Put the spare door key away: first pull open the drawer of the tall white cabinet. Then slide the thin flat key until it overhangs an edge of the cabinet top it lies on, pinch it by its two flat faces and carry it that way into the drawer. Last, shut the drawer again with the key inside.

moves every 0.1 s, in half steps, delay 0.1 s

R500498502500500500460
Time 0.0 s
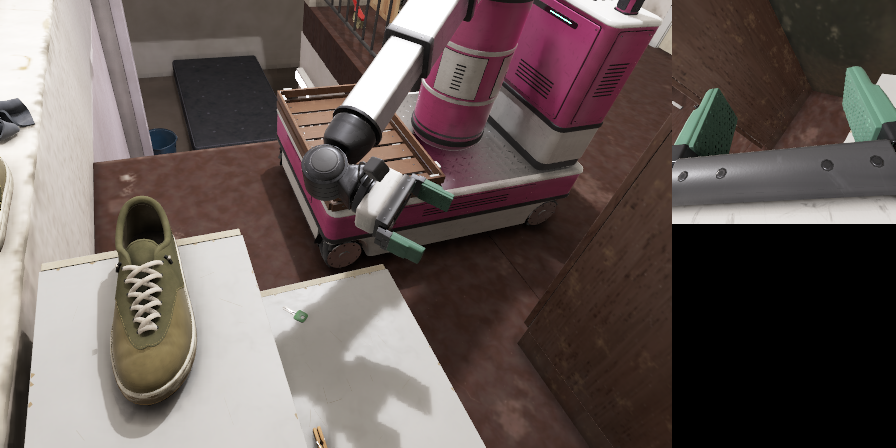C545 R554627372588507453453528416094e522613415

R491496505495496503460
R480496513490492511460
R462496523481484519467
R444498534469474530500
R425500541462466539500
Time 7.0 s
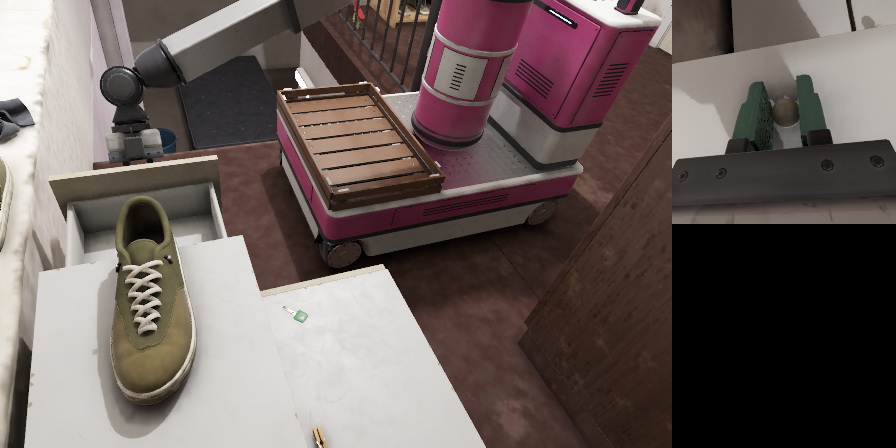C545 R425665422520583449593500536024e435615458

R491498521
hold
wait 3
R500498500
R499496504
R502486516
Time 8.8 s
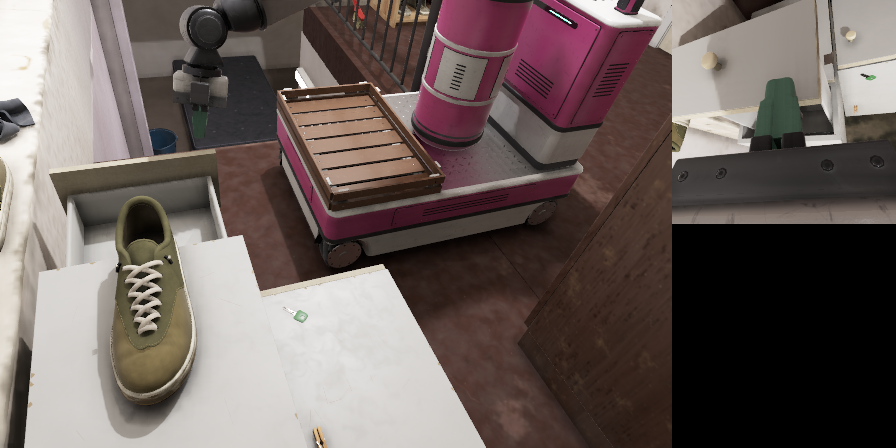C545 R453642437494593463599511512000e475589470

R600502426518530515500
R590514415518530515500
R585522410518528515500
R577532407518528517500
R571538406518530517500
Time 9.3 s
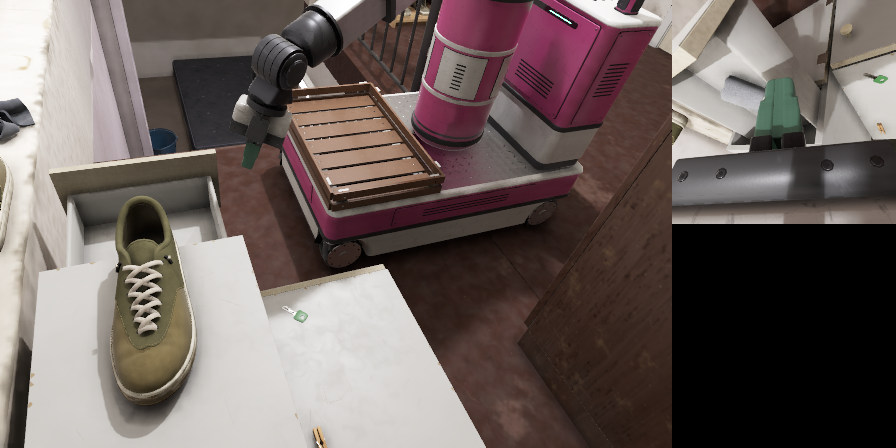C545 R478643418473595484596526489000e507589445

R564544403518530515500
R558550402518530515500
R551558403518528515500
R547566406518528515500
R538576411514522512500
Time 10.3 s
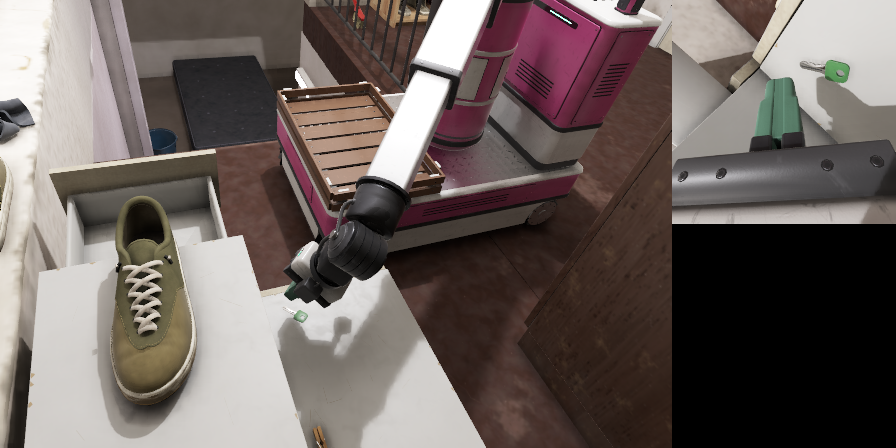C545 R501678375452585521578552465000e533625385

R494524501
hold
hold
hold
R500498500
R500500500
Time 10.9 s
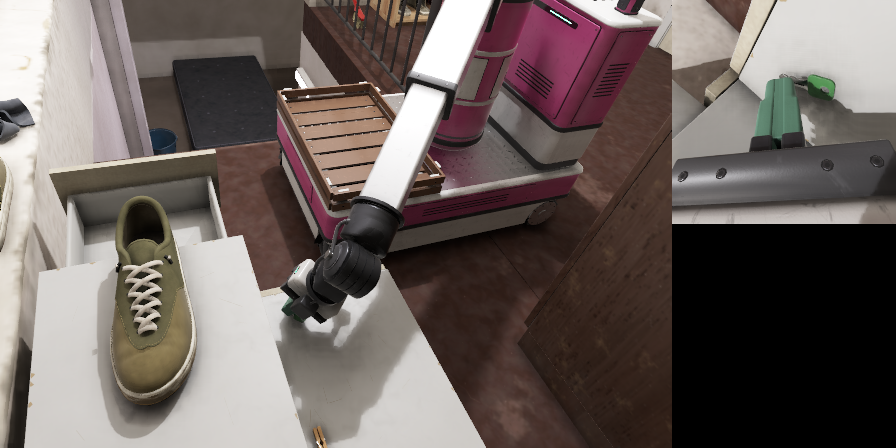C545 R501685374453586521578552465000e532631384

R500508502
R499512504
hold
hold
R500498502
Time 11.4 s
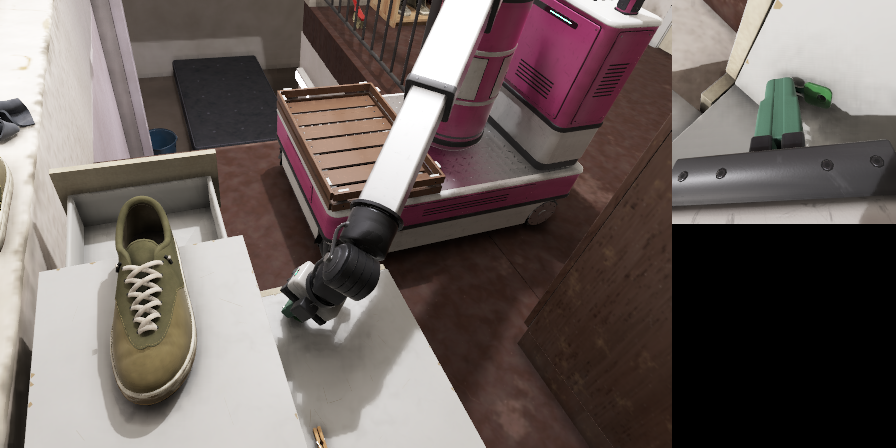C545 R501687374453586521578552465000e532633384

R500502502
R502504500500494500500
R504502499500486500500
R510502498500476500500
R515502496500466500500
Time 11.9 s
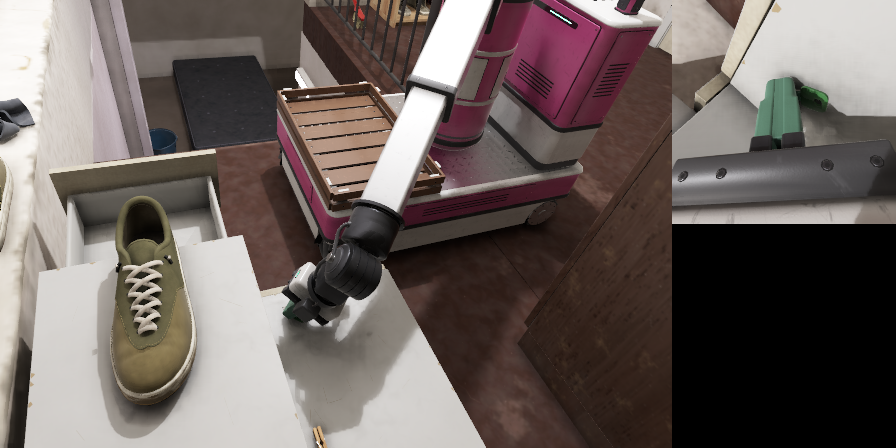C545 R501688374451586518580552471000e533634385

R517502495500462500500
R519504493500460498500
R524504491500460498500
R529504492500460500500
R534504491500462500500
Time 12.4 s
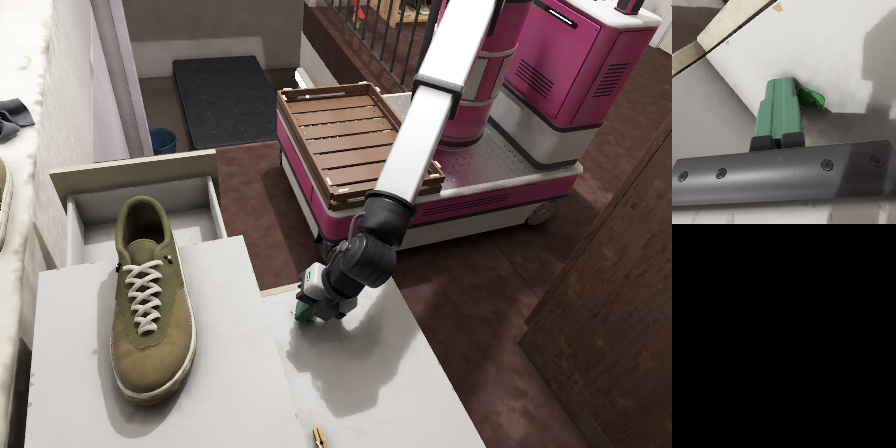C545 R506688372448586501586552499000e539634392

R536504491500462498500
R536504489500462498500
R538504490498462498500
R542504490498466498500
R544504493500472498500
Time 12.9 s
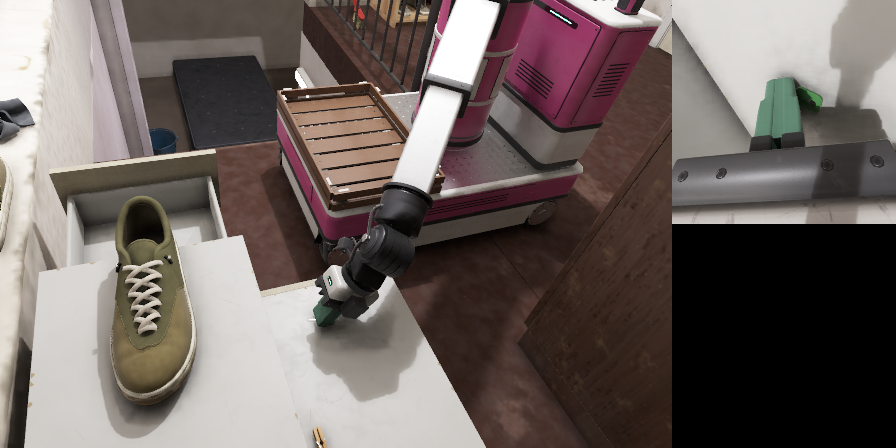C545 R517688370451585482580552529000e548634399

R542506492500482498500
R540506492500492498500
R542504490
R542504490
R542504492
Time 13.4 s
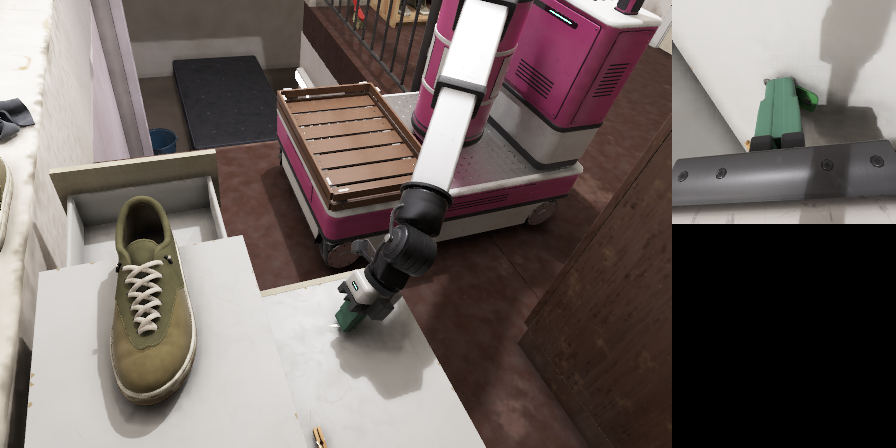C545 R526688368453586478578552536000e555634400

R540506492
R542506492
R542506492
R542504492
R540504492
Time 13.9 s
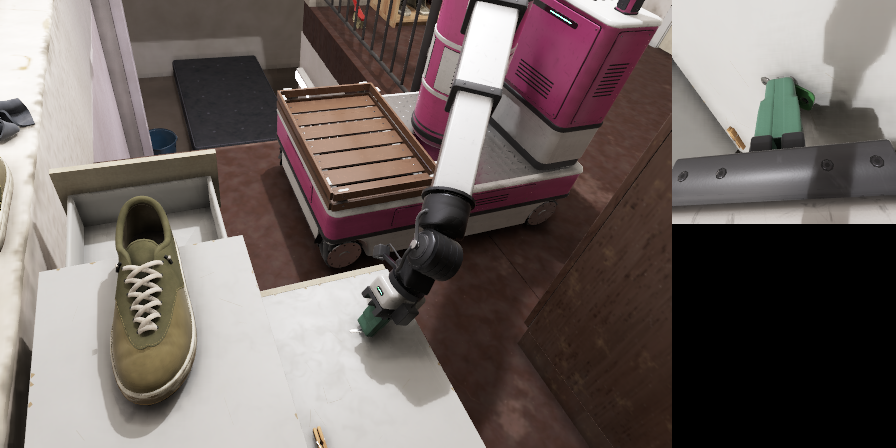C545 R537688367453585478577552536000e564633398

R540506492
R540504492
R542504490
R542504490
R542504492
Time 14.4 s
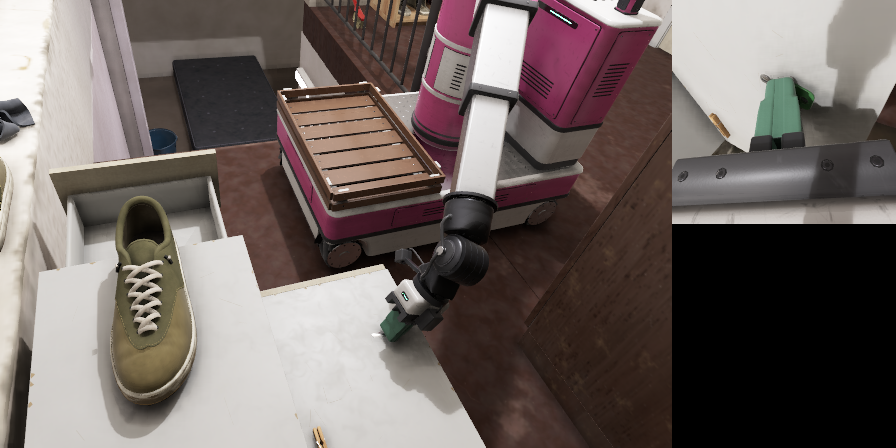C545 R548688365453585478578552536000e575633396

R542504492
R540504492
R540504490
R536504491
R527504494
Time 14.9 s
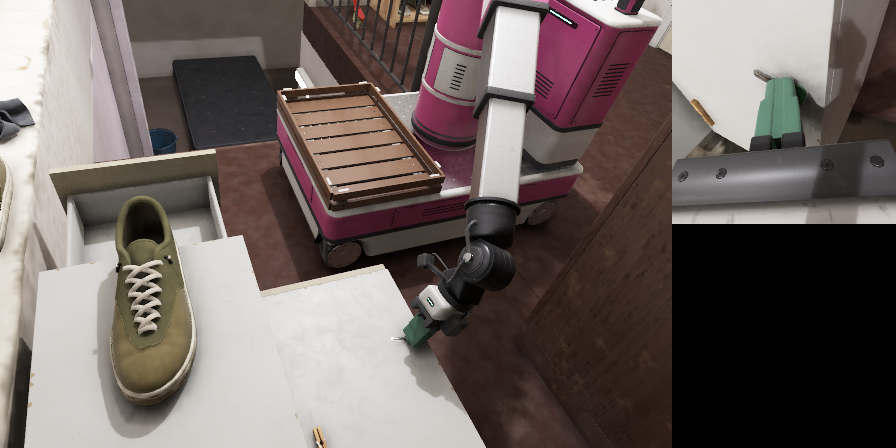C545 R557688363453585478578552536000e582633395

R515504496
hold
hold
hold
R496488499500504498500
R490482500500510498500
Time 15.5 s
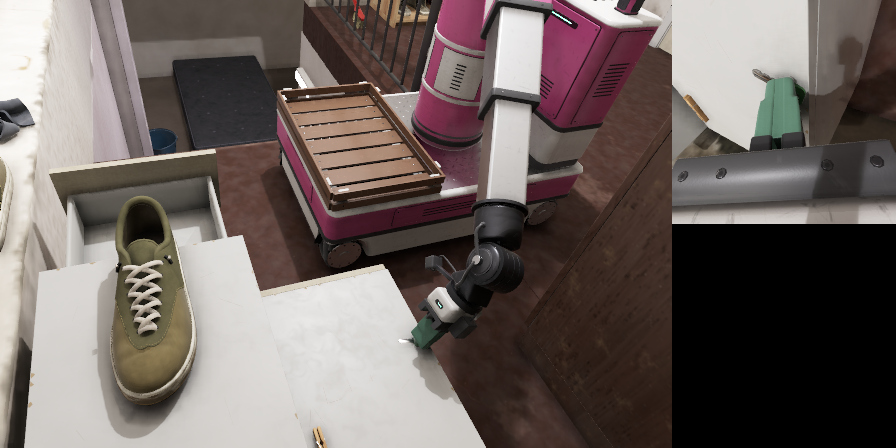C545 R560688362453586479578551535000e585633394

R482484499500516500500
R478496499498522500500
R478500499500524500500
R480500499500520500500
R486498500500512500500
